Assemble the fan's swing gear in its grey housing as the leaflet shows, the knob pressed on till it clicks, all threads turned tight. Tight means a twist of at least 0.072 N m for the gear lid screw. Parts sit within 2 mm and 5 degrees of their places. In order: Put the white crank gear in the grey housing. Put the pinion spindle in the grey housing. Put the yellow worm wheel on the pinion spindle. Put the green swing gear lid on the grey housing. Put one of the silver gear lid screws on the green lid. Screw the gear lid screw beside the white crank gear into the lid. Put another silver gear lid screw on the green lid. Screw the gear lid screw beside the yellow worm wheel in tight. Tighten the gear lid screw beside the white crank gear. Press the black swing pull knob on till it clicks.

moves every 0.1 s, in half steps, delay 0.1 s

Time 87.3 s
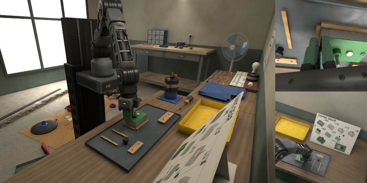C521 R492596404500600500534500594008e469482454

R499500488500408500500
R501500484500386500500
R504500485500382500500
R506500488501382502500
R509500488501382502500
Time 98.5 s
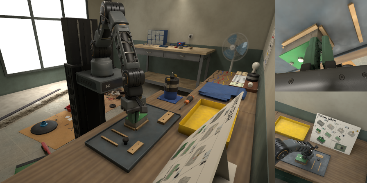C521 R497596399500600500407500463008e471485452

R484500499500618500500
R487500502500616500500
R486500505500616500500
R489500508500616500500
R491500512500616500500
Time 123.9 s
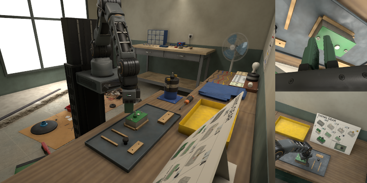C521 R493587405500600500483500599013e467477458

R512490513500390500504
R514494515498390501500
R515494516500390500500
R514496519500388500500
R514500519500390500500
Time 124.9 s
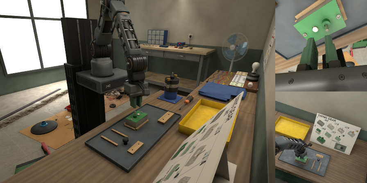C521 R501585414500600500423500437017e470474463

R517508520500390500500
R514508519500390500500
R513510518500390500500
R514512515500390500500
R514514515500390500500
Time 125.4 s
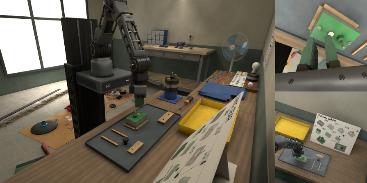C521 R505587419500600500516500401017e473474465

R514514515500390500500
R510514513498390501500
R507516510498392501500
R506516508500396500500
R505514504500416500500
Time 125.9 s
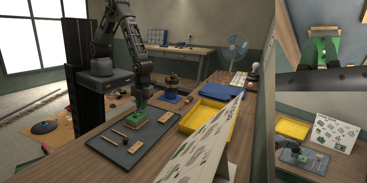C521 R507591422500600500593500463017e476475465

R501510502500442500500
R500506500500470500500
R500502500500490500500
hold
hold
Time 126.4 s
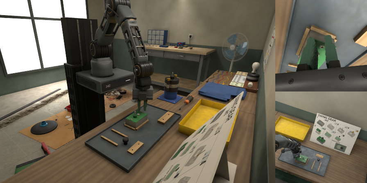C521 R508593423500600500600500500017e477477464

R498504501
R497510500
R497514500
R500512500
R500510500
R500508500
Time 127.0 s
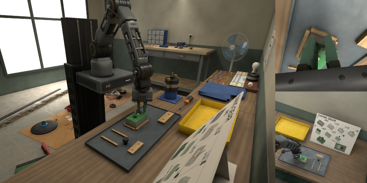C521 R508596423500600500600500500017e478478463

R500508500
R500508500500500500483
R500508500500502500500
R502508499500508500500
R506508498502530499500
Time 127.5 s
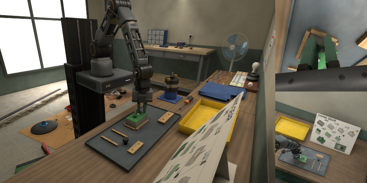C521 R508596423500600500600500498008e478479462

R507508500502554499500
R510508497500578500500
R512508496500596500500
R511508494500602497500
R508508491500602497500
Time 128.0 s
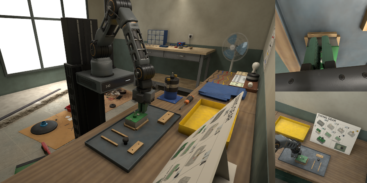C521 R509597422499600500584501446007e479479462

R506508491500604500500
R504508489500604500500
R503508490500604497500
R500508490500602497500
R498508491500594500500
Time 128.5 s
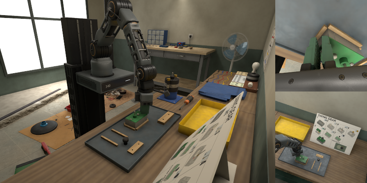C521 R511597419500600500494500400007e479481461

R497508492500584500500
R496508495499574498500
R496508495500568500500
R496508498502558499500
R496508498499550498500
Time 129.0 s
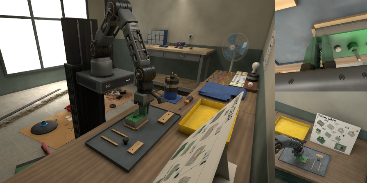C521 R510597417500600500430500428008e478481460

R496508498500542500500
R497508500500534500500
R498508501500520500500
hold
R501508502
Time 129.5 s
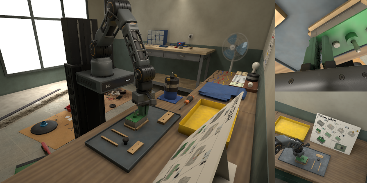C521 R509597416500600500413500451008e478481460

hold
R500500500500500500500
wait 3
R500500500500500500510
R500500500500500500505
hold
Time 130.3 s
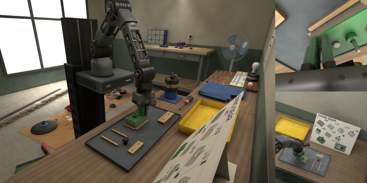C521 R509597416500600500413500451008e478481460

hold
hold
hold
hold
R502484499499502498500
R499464496495502496500
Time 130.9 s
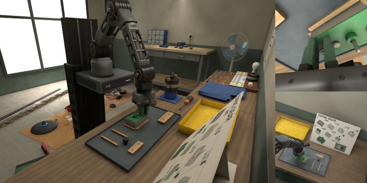C521 R509597416500600500413500451013e478481460

R489444478491500494500
R476436458488500494521
R465454434484500492500
R455482413483500490500
R450508403484500492500
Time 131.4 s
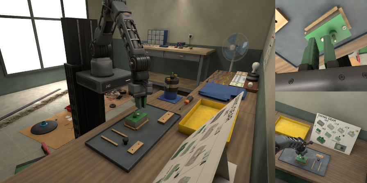C521 R505584408505599490413500451013e471474463

R451526404484500492500
R455540409484500492500
R458546417484500492500
R469542436484500492500
R483532458488502494500
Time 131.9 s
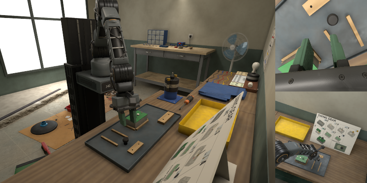C521 R492591382513596476413500451034e465484450

R492518479492502496500
hold
R500502500
hold
hold
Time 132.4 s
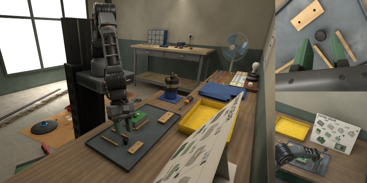C521 R490595376516594470412500452034e463487447

hold
R505514496
R506528491
R506532488
R504528492
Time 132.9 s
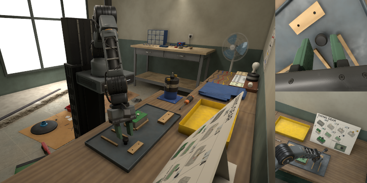C521 R491599375516594470412500452034e464490445

R504516495
R502506499
hold
R500500500500498500466
R500500500
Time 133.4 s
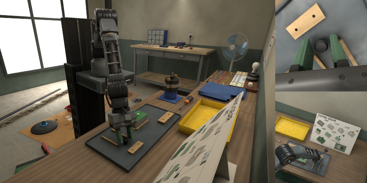C521 R491602374516594470412500452034e465493443

hold
hold
hold
hold
R500496500
R501480504
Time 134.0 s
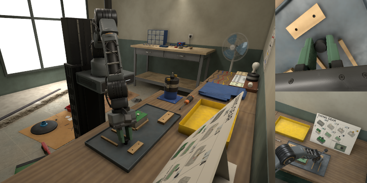C521 R491602374517594470413500451022e465493443

R504460512
R509440536
R515432561
R521438582
R524452592
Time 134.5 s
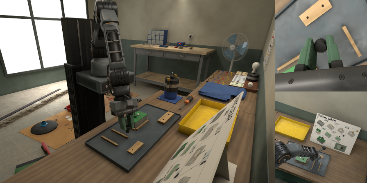C521 R494589384517594470413500451022e465479455

R525466596
R524476592
R519490573
R513502548
R507506522
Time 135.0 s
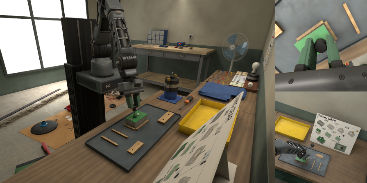C521 R499582407517594470413500451022e466469468

hold
hold
hold
R498502501
R497504500
R497506500
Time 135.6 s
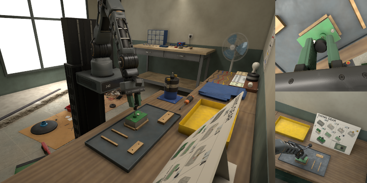C521 R499583408517594470413500451022e466469468

R499506498
R499508498
R500510500
R500510500
R500510500
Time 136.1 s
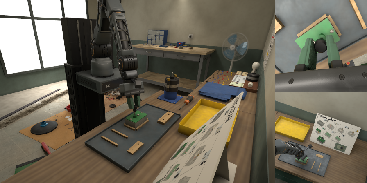C521 R499585408517594470413500451022e466470467

R500510500
R500510500
R500512500
R500512500
R498514501
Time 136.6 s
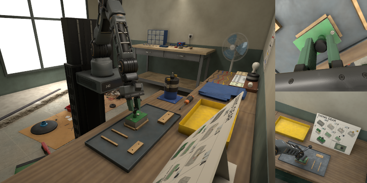C521 R499587408517594470413500451022e467471465

R498518501
R498520501
hold
hold
R498514501
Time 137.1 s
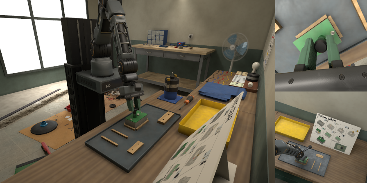C521 R499587408517594469413500451022e467471465

R498508501
R500504500
R500500500
hold
R498498501
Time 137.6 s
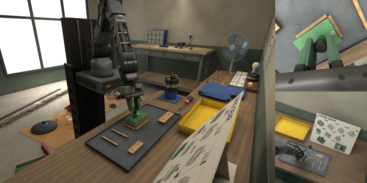C521 R499587408517594470413500451022e467471465

hold
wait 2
R500500500
R500502500500502500514
hold
hold
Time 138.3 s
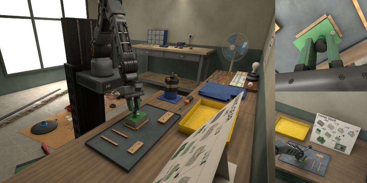C521 R499587408517594470412500452026e467471465

hold
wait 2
R500498500
R498482501
R496464505500498500524
R487446522
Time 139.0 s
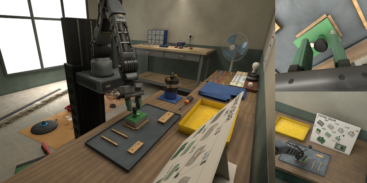C521 R499586408516594470412500452036e467470466

R477436542
R468432561
R464436569
R461442572
R463448568
